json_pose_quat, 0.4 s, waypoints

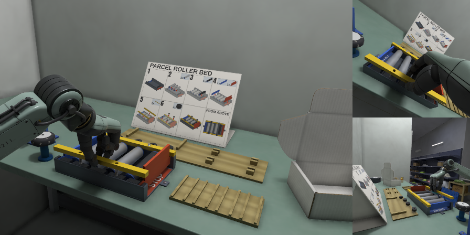R 495 -27 904, 11 9 -99, 99 10 12, 13, tips 19 40 149, 31 72 150, 8 72 150, -13 51 67. Camera 15 -529 1283, 81 46 -35, 51 -86 6
{"arm": {"position": [0.495, -0.027, 0.904], "rotation": [0.008, 0.666, 0.742, 0.071], "gripper": 0.013, "thumb": [0.019, 0.040, 0.149], "index": [0.031, 0.072, 0.150], "middle": [0.008, 0.072, 0.150], "ring": [-0.013, 0.051, 0.067]}}

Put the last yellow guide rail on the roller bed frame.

{"arm": {"position": [0.494, -0.027, 0.901], "gripper": 0.000, "thumb": [0.020, 0.053, 0.144], "index": [0.029, 0.064, 0.147], "middle": [0.008, 0.066, 0.147], "ring": [-0.013, 0.051, 0.068]}}
